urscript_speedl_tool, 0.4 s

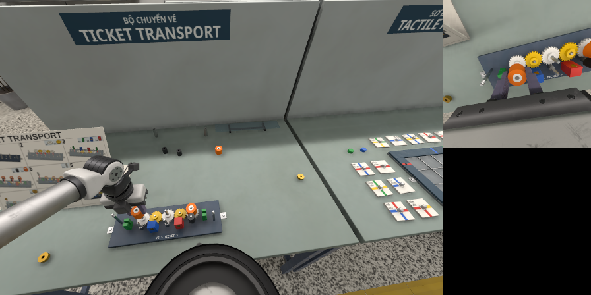R -283 564 249, 0 100 0, 99 0 12, 34. Base. Camera 1470, 0 72 69, 100 0 0

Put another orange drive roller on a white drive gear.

speedl(in_tool([0.000, -0.001, 0.023, 0.00, 0.00, 0.00]), a=5)
rq_move(255)
set_base([0.000, 0.000, 0.000])
